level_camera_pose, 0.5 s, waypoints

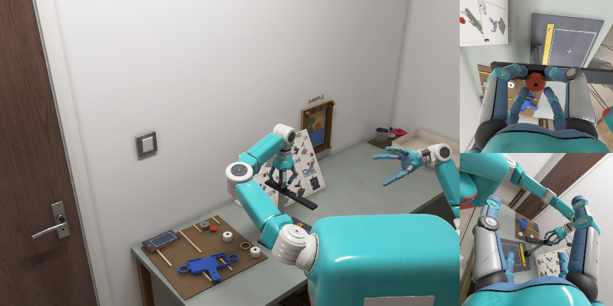R 535 848 1463, -95 7 -30, -30 -1 95, 126, tips 0 -73 123, 72 0 123, 0 72 123, -72 0 123. L 184 999 1617, 0 100 2, 100 0 6, 41, tips 0 27 123, 27 0 123, 0 -27 123, -27 0 123. Base. Camera 1253, -1 47 88, 100 3 0
R634712616405507470470499595126t500500500i500500500m500500500r500500500 L546750654500600502600500506041t500500500i500500500m500500500r500500500 B500500500

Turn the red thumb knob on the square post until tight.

L546750654499600502544499590041i501500500
